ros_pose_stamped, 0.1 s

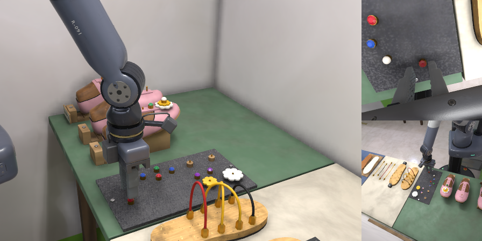R 306 -270 46, 1 -1 -100, -27 -96 1, 24. Camera -64 -781 508, 64 63 -44, 71 -70 2
pose: {position: {x: 0.3064, y: -0.2697, z: 0.0462}, orientation: {x: 0.991, y: -0.136, z: 0.004, w: 0.003}}
gripper: {position: 0.0237}

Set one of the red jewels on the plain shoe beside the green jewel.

pose: {position: {x: 0.3069, y: -0.2709, z: 0.0419}, orientation: {x: 0.991, y: -0.136, z: 0.004, w: 0.003}}
